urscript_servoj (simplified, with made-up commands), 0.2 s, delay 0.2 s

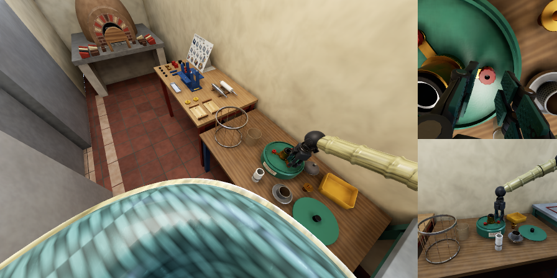R joints 89 28 62 92 -91 -62 127, 760 -69 848, 0 0 -100, -89 -45 0, 35. Torso joints 783. Base. Camera 106 48 1624, 46 40 -79, 66 -75 0
servoj([1.5577, 0.4826, 1.0830, 1.5975, -1.5963, -1.0764, 2.2235])
rq_move(176)
set_torso([0.783])
set_base([0.000, 0.000, 0.0000])

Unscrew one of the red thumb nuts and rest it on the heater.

servoj([1.5220, 0.4696, 1.0711, 1.5684, -1.6187, -1.0468, 2.2220])
set_base([0.000, 0.000, -0.0001])
